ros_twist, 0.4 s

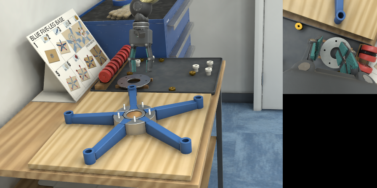R 768 -404 86, 4 37 -93, 100 -10 0, 53. Base. Camera 482 1057 657, 18 -89 -42, -98 -15 -10

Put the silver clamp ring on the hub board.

twist: {linear: {x: -0.008, y: -0.019, z: -0.029}, angular: {x: 0.01, y: 0.00, z: -0.01}}
gripper: {position: 0.053}
cmd_vel: {linear: {x: 0.000, y: 0.000}, angular: {z: 0.000}}
